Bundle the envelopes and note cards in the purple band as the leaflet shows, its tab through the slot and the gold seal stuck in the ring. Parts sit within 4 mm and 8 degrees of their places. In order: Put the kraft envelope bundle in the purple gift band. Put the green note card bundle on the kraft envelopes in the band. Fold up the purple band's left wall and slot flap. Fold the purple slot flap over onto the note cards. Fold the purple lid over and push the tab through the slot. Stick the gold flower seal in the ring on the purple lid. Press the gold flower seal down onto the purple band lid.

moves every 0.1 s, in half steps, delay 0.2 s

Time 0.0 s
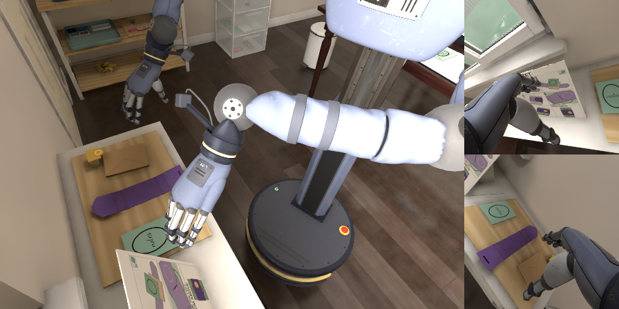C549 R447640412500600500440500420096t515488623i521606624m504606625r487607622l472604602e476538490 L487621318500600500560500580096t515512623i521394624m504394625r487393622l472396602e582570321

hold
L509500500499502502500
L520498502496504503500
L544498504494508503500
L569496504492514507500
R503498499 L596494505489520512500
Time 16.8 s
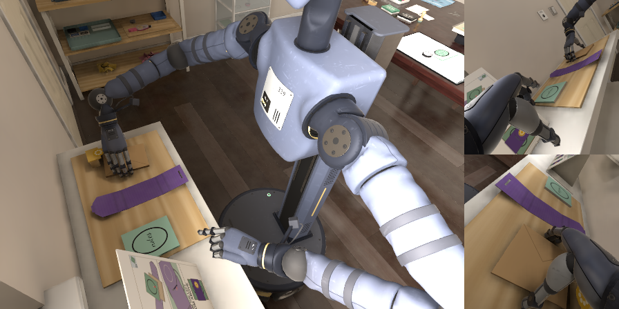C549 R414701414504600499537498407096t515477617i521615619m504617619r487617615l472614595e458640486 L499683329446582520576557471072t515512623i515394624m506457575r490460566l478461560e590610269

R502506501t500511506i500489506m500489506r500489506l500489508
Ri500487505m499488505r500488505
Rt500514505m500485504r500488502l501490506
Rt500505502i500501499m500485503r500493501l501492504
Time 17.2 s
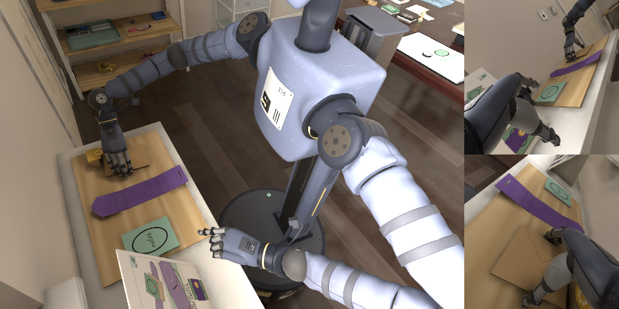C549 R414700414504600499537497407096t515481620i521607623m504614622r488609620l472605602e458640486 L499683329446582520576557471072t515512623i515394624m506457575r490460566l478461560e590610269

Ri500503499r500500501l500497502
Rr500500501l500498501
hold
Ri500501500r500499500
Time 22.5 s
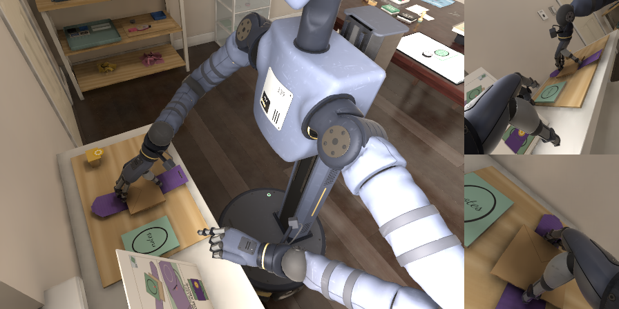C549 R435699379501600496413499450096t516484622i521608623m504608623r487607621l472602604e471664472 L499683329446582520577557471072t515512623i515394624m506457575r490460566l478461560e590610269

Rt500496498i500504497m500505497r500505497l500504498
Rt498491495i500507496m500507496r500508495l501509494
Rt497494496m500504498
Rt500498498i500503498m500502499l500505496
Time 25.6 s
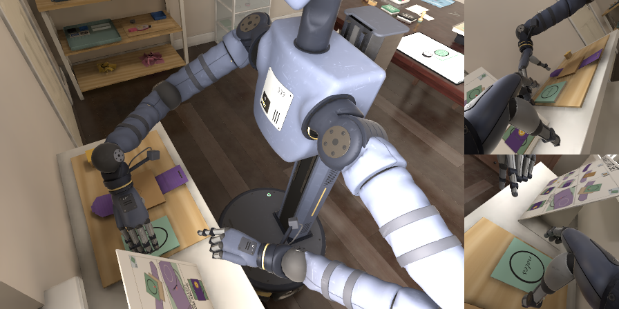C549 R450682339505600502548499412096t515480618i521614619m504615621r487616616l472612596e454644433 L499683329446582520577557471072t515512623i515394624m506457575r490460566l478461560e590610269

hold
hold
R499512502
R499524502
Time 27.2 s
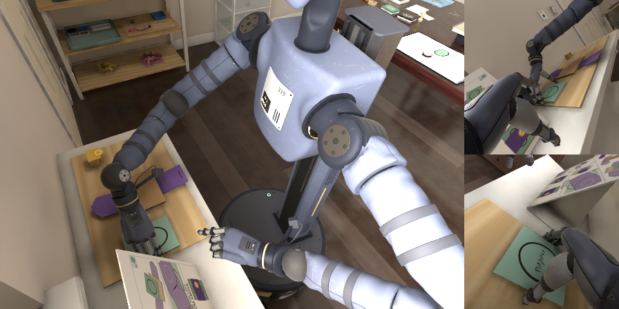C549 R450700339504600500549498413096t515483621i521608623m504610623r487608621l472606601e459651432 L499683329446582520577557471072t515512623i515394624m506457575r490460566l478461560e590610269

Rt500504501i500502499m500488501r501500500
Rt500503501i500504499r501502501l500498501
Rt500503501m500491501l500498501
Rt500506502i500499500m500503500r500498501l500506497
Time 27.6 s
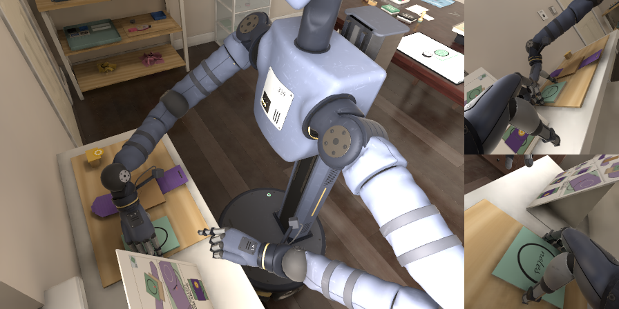C549 R450700338504600500549498413096t515483621i521607623m504607624r488605621l472596606e459651432 L499683329446582520577557471072t515512623i515394624m506457575r490460566l478461560e590610269

Rt500511503i500496501m500501500r500499500
Rt500515504i500494502m500499501r500498500
Rt500515504m500497501r500497501
R501510503503500499500t500518505i500490504m500492503r500496501l500498501
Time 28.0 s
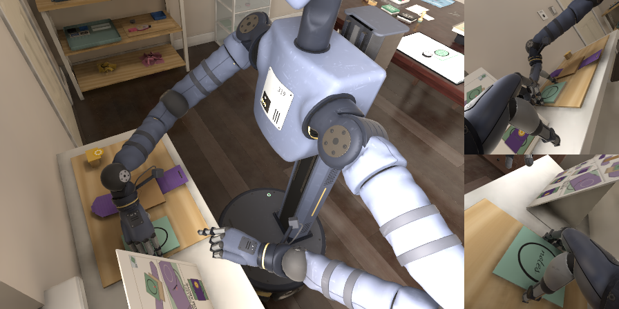C549 R450700339504600500549499413096t516486622i521607623m504609623r488606621l472602603e459651432 L499683329446582520577557471072t515512623i515394624m506457575r490460566l478461560e590610269

hold
Rt500517504
hold
hold
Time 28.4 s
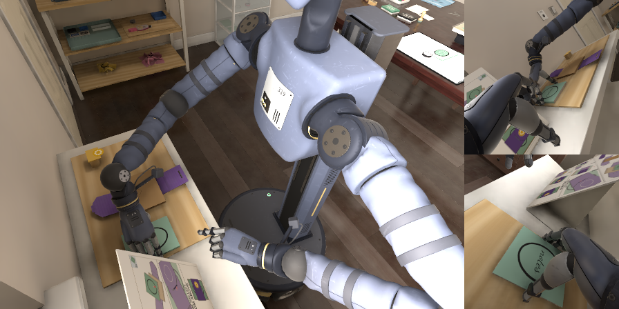C549 R450699338504600500549499413096t515486622i521606624m504608624r487605621l472600604e459651432 L499683329446582520577557471072t515512623i515394624m506457575r490460566l478461560e590610269

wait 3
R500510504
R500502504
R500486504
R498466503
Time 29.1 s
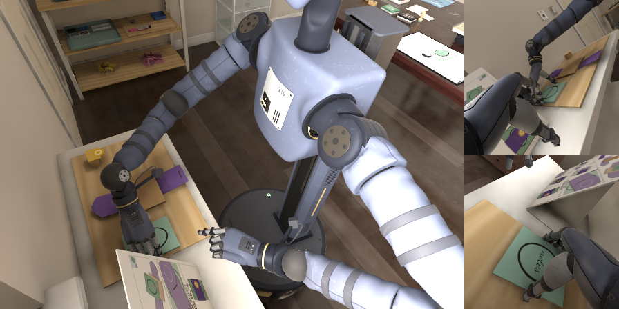C549 R450699338504600501549498413096t515487623i521606624m504608625r487606621l472600604e459651432 L499683329446582520577557471072t515512623i515394624m506457575r490460566l478461560e590610269

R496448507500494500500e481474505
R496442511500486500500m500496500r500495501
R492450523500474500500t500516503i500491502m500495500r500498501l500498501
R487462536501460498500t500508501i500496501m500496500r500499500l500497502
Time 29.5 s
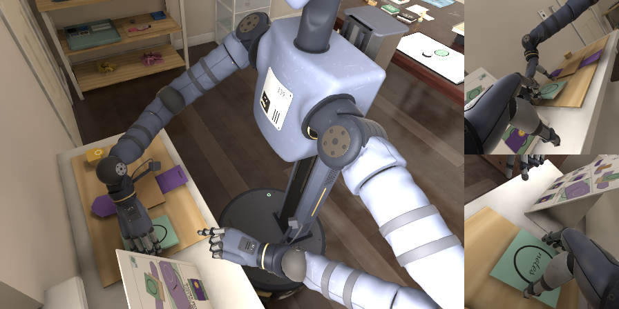C549 R449690340504600501553499415086t516500626i521598626m504602626r488602622l472600604e456646433 L499683329446582520577557471072t515512623i515394624m506457575r490460566l478461560e590610269

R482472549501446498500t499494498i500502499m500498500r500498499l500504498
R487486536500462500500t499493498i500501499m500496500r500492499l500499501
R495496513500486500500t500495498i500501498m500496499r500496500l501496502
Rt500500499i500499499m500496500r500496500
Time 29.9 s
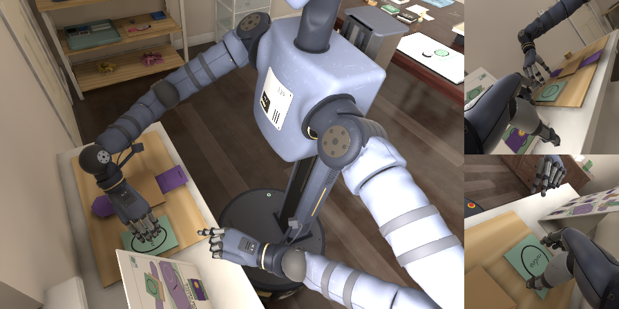C549 R446684348503600502577499436082t515500625i521596626m504598626r488598621l472600605e453641432 L498683329446582520577557471072t515512623i515394624m506457575r490460566l478461560e590610269

R500500500i500497500m500497500r500498500l500498501
R500500500t500499500i500502500m500501500r500499500
R501502498500502500500t500492499i500508498m500507499r500506499l500505498
R502504497500506500500t500484496i500515496m500516497r500516497l500511494
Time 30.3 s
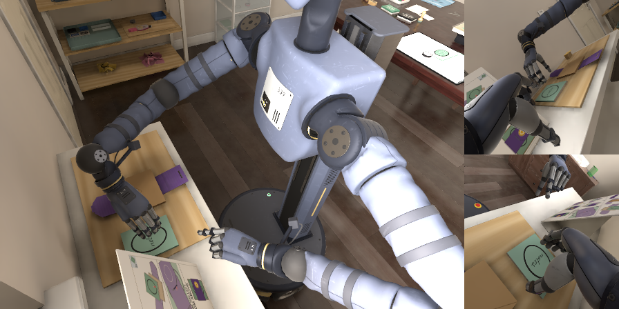C549 R446684348503600502577499436080t515500624i521595626m504594625r488595621l472596607e453641432 L499683329446582520577557471072t515512623i515394624m506457575r490460566l478461560e590610269

R503510490500512500500t500482494i500516494m500518495r500518496l500515491
R503514486500518500500r500513496
R506518485500524500500l499506495
R505520482500528500500
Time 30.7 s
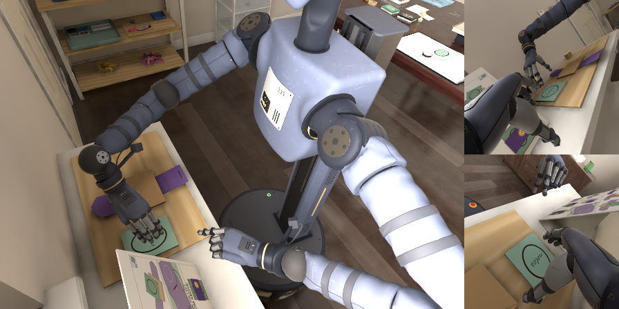C549 R447686346504600502572499430096t515481619i521613620m504613621r488613618l472610599e454643432 L499683329446582520577557471072t515512623i515394624m506457575r490460566l478461560e590610269

R506520481500528500500
R506520481500526500500l499503497
R507520483499522502500
R505522487500518500500
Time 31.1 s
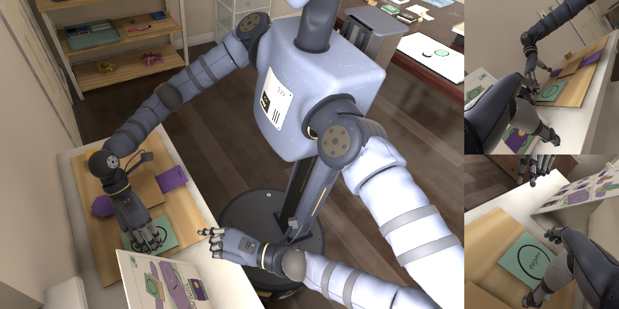C549 R448690342504600502556499417096t515479618i521614619m504615620r488615617l472609599e456646433 L498683329446582520577557471072t515512623i515394624m506457575r490460566l478461560e590610269

R502526492500512500500
R502530497500506500500
R501532498
R500530500t500505503i500495503m500496503r500496503l500494504
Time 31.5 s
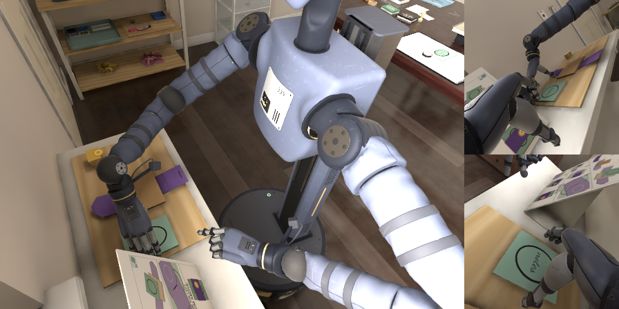C549 R449696340504600502547499412096t515479618i521614619m504615620r488615617l472610598e458649434 L498683329446582520577557471072t515512623i515394624m506457575r490460566l478461560e590610269

R500522500
R500514500t500505503i500495503m500495503r500495503
R502512501t500505503i500495503m499495503r500494503
Rm499495503
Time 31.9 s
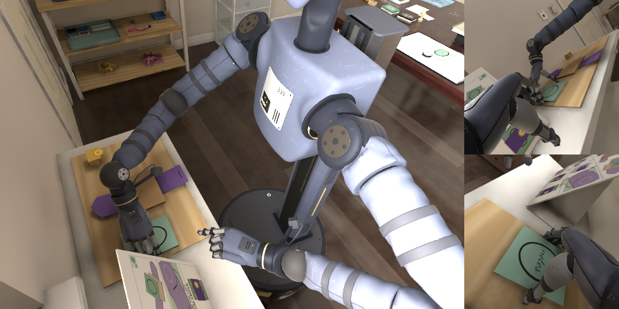C549 R449700340504600501547498412096t515484621i521610622m505612622r488611620l473602603e459651433 L499683329446582520577557471072t515512623i515394624m506457575r490460566l478461560e590610269

R500512500m500495503
R500512500t500506502m500499500r500496500l499500500
Rt500511503i500495501m499498500
Rt500516504i500493502m499497500r500498500
Rt500517504m499496501r500497501
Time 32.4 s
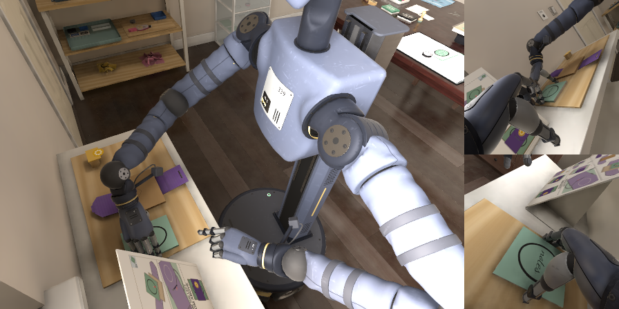C549 R449700339505600500547497412096t515485622i521607624m505610623r488606621l472601604e459651433 L499683329446582520577557471072t515512623i515394624m506457575r490460566l478461560e590610269

Rt500516504l500502499
Rt500515504
hold
hold
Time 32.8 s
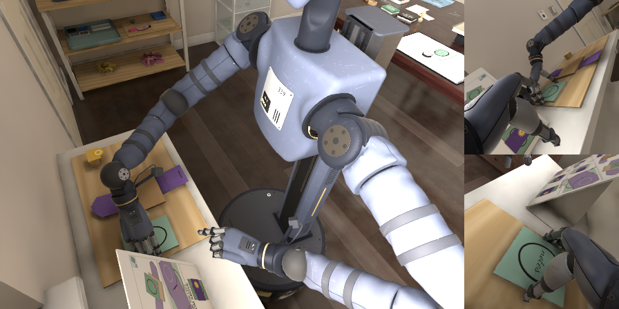C549 R449700339504600500547498412096t515486622i521606624m504611623r488606621l472602604e459651433 L499683329446582520577557471072t515512623i515394624m506457575r490460566l478461560e590610269

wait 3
R501510503
R501506503
hold
R500504500
R500502500502502501500
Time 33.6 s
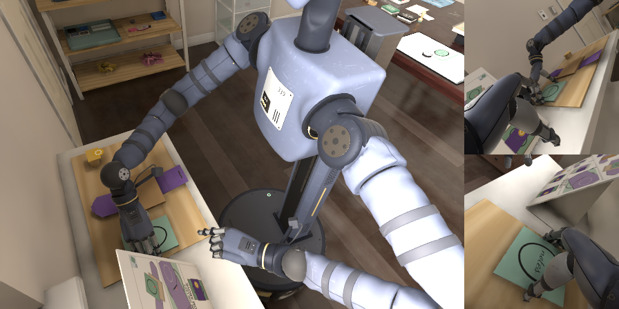C549 R449699340504600501547499412096t515487623i521607624m504611623r487606621l472602603e459651433 L499683329446582520577557471072t515512623i515394624m506457575r490460566l478461560e590610269

R499498502t500513503m500495501
R499492502
R499480502
R500466500500498500500t499512503i500492503m500499501r501495501
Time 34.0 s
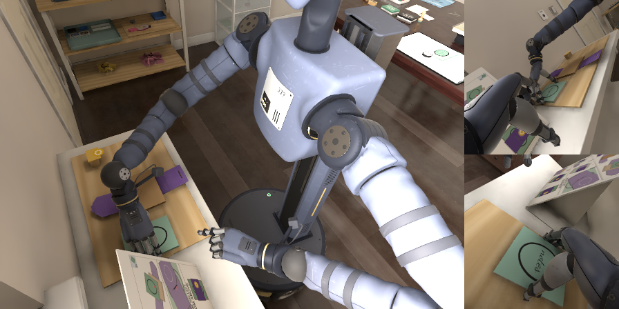C549 R449699340504600501547499412096t515487623i521607623m504608623r487607621l472602603e459651433 L499683329446582520577557471072t515512623i515394624m506457575r490460566l478461560e590610269

R500458504500494500500
R497456510500488500500
R491462520500476500500i499493502
R486472533501464498500
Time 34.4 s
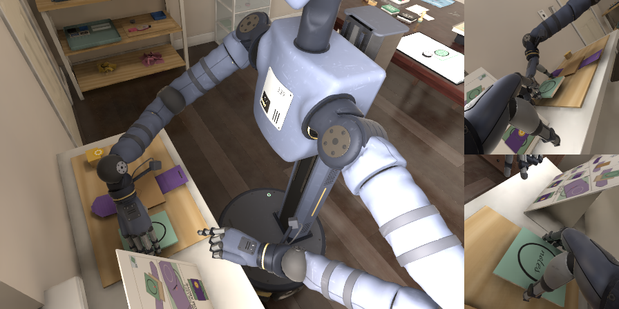C549 R449691341504600501551499414096t515487623i521606624m504607624r488606621l472602603e456648434 L499683329446582520577557471072t515512623i515394624m506457575r490460566l478461560e590610269

R484482546501452498500i500494502r500495501
R481488556500440500500i500496501
R476492564500428500500
R473496572503420499500e484460484
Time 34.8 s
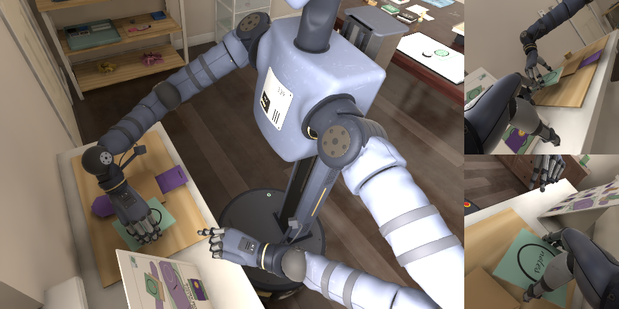C549 R445686350503600502578499437096t515486622i521605624m504607624r488605621l472602603e454643433 L498683329446582520577557471072t515512623i515394624m506457575r490460566l478461560e590610269

R473498577503416499500e479450488
R471500577500416500500e475440495
R471504573500422500500e477440496
R475508566503430499500e483448497
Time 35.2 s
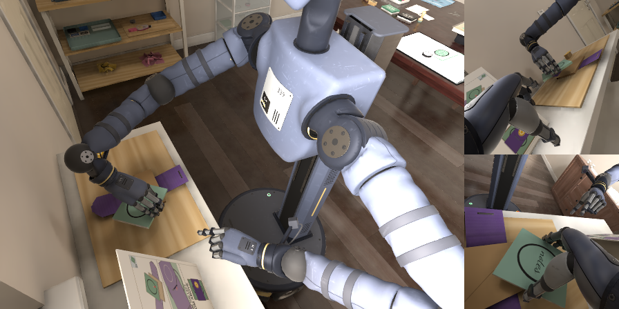C549 R439686366501600503600499494096t515486622i521605624m504607624r488605621l472602603e449633431 L498683329446582520577557471072t515512623i515394624m506457575r490460566l478461560e590610269

R481512556503440499500e491472500
R484514546502450501500e494482503
R489514533502462501500e495480502
R493510521502476501500e496486500
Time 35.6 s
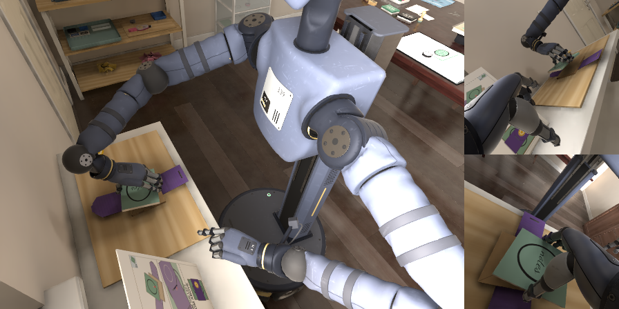C549 R435688379499600504592499539096t515486622i521605624m504607624r488605621l472602603e446625432 L498683329446582520577557471072t515512623i515394624m506457575r490460566l478461560e590610269

R497504510
R498500503500498500500
hold
hold
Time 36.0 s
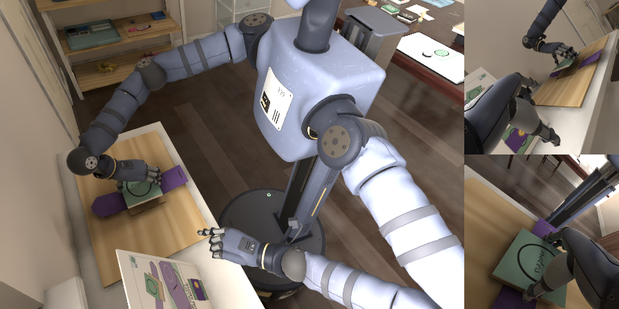C549 R434689381498600504587500549096t515486622i521605624m504607624r488605621l472602603e446623432 L498683329446582520577557471072t515512623i515394624m506457575r490460566l478461560e590610269

R502508501
R502518501
R502528501
R502530501500498500500
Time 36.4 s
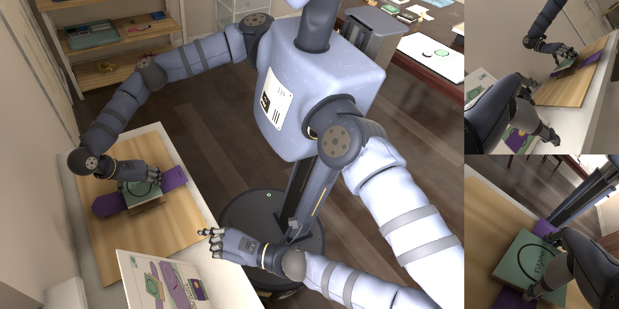C549 R434691382498600504587499549096t515486622i521605624m504607624r488605621l472602603e446624432 L498683329446582520577557471072t515512623i515394624m506457575r490460566l478461560e590610269

R502524501
R501514498500500500500t499510503i500498501r500496501
Rt500503501i500499500r500499500
R500504500t500499500i500501500m500501500r500501500
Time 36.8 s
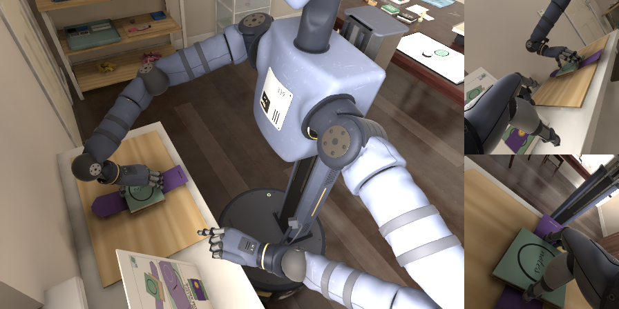C549 R434696382499600504587499550096t515486622i521606624m504607624r488605621l472602603e447627430 L498683329446582520577557471072t515512623i515394624m506457575r490460566l478461560e590610269

Rt500498499i500502500m500503499r500502500l500502499
Rt500497498i500504499m500504498r500504499l500503498
Rt500496498i500504498m500505497r500504498l500504497
Rt500494496i500508495m500506496r500509495l500507495
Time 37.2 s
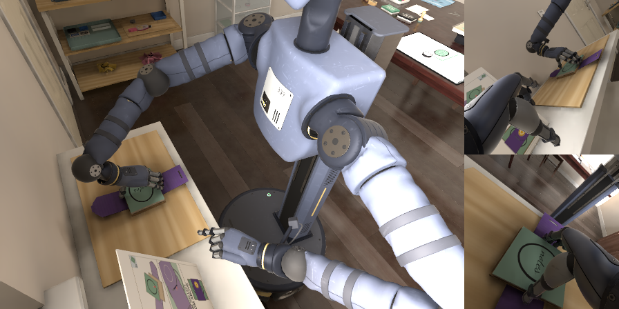C549 R434697382499600504587499550096t515483621i521608623m504610623r488608621l472604603e447627430 L498683329446582520577557471072t515512623i515394624m506457575r490460566l478461560e590610269

Ri500510494
Ri500509495
Rt500499499i500506496m500501500
Rt500501500l500504497
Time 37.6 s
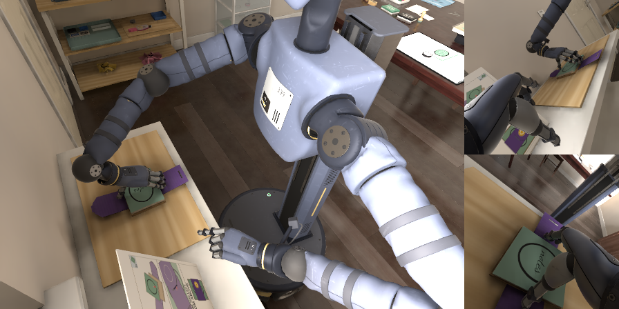C549 R434697382498600504587499549096t515478618i521614621m504615619r488616616l473608600e447627430 L499683329446582520577557471072t515512623i515394624m506457575r490460566l478461560e590610269

hold
Rl499504497
Ri501504497l499504497
hold
